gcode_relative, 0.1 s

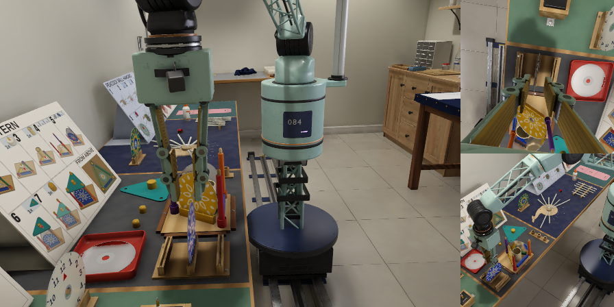R 981 -370 167, 0 -1 -100, 0 -100 1, 30. Camera 1536 -278 429, -94 -2 -34, 0 100 -4

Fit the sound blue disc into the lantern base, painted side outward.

G91 G1 X-0.6 Y-0.6 Z-9.6
